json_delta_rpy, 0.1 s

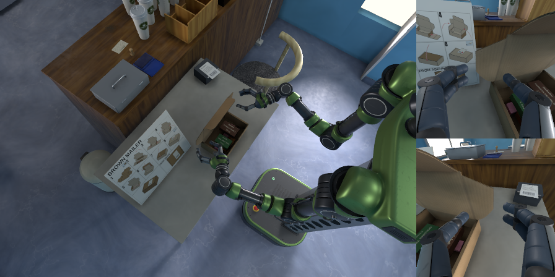R 589 -163 956, 89 30 -34, 33 -94 2, 61, tips 0 -39 146, 12 39 146, -12 38 147. L 587 182 959, 89 -31 -34, -33 -94 -2, 62, tips 0 40 146, 12 -39 146, -12 -39 146. Base. Camera 357 579 2170, 19 -34 -92, -83 -56 4

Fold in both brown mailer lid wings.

{"right": {"position": {"x": 9.9, "y": 3.6, "z": 0.1}, "rotation": {"roll": 0.2, "pitch": 0.2, "yaw": 1.0}, "grip": 0.49}, "left": {"position": {"x": 10.5, "y": -2.8, "z": -0.6}, "rotation": {"roll": -0.2, "pitch": 0.1, "yaw": -1.2}}}
